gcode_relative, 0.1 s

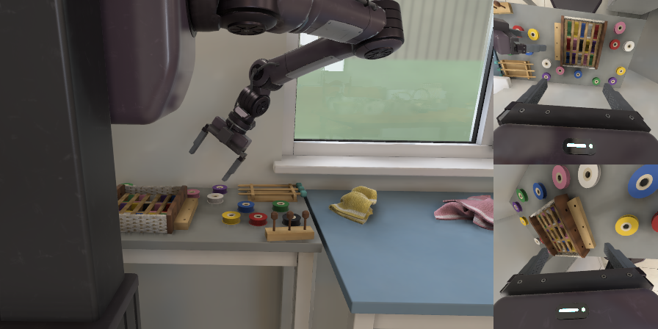R 443 -128 161, 1 57 -82, -32 -77 -54, 110. L 511 40 374, 0 0 -100, 0 100 0, 110. Camera -468 -228 411, 96 0 -27, 0 -100 1

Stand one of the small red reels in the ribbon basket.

T1 G91 G1 X1.1 Y2.2 Z-3.3 A-1.3 B-2.1 C3.6 S110.0
